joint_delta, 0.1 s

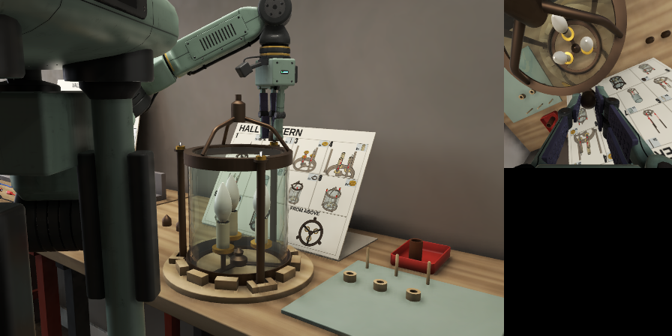R joints -13 114 62 88 64 116 151, 593 -274 275, 0 0 -100, 85 53 0, 23. Torso joints 607. Base. Camera -378 -348 367, 98 12 -18, 12 -99 0

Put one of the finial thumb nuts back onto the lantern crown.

R500500500500500500500510 B500500500
